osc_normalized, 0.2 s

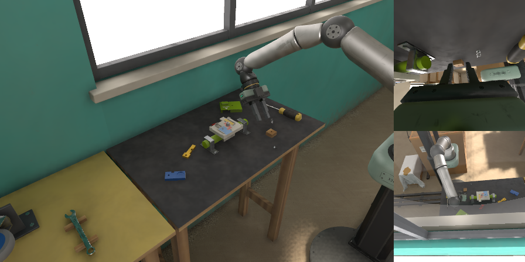R 186 -493 904, 18 68 -71, -97 26 0, 30. Camera 975 65 1513, -51 -64 -58, -77 64 -3

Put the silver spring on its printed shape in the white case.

[0.000, 0.000, 0.000, 0.000, 0.000, 0.000, 0.45]
